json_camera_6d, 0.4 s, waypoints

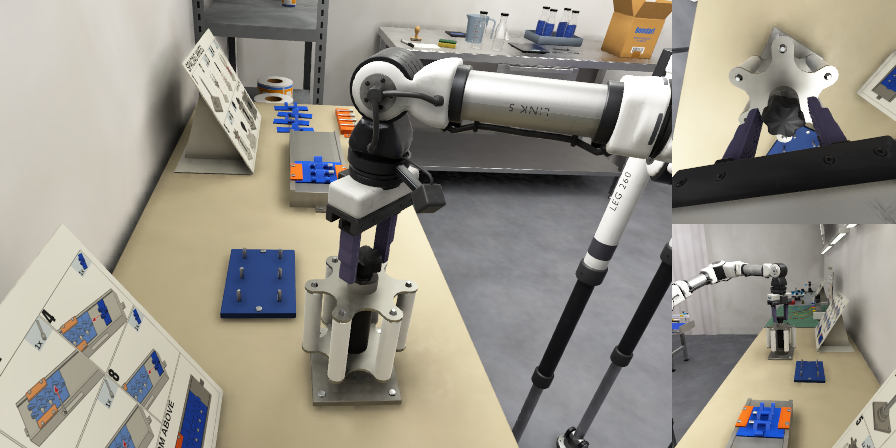R 37 47 614, -8 85 52, -68 34 -65, 55. Camera 546, 7 -85 -52
{"arm": {"position": [0.037, 0.047, 0.614], "rotation": [0.732, 0.404, -0.549, -0.677, 0.341, -0.652], "gripper": 0.055}}

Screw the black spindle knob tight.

{"arm": {"position": [0.037, 0.048, 0.614], "rotation": [0.732, 0.402, -0.551, -0.678, 0.342, -0.651], "gripper": 0.033}}
